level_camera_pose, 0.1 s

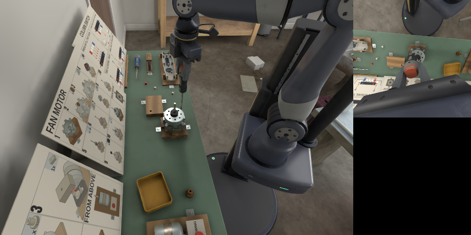R 41 394 552, 0 100 0, 49 0 -87, 30. Base. Camera 652, 4 75 67, 100 -5 0
R510598388500600500549500413030 B500500500

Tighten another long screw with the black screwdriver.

R510599389500600500508500400021
